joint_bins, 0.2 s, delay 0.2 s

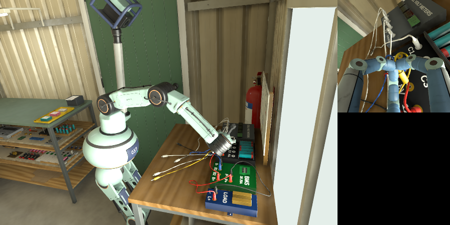R joints 15 64 60 62 88 19, 605 52 88, -3 91 -41, 47 -35 -81, 0, tips 0 -4 134, 9 6 133, -7 3 135. Torso joints 299. Base. Camera 714 -1019 711, -33 86 -39, 94 32 -9

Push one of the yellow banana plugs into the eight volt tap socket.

128 129 128 128 127 127 0 128 128 128 128 128 128 128 128 128 128 128 128 128
